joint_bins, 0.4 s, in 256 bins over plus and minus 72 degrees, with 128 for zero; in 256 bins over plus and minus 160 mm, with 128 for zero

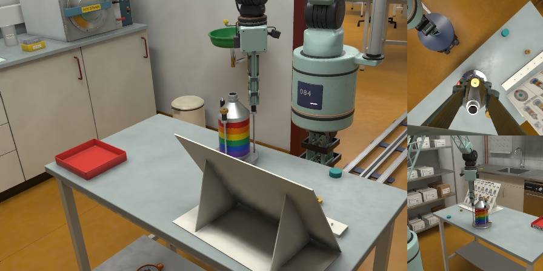R joints -8 29 115 0 35 -122, 690 94 233, 0 0 -100, 77 64 0, 24. Torso joints 156. Base. Camera 1793 890 756, -66 -62 -44, -66 75 -6

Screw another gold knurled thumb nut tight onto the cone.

128 128 128 128 128 190 23 128 128 128 128
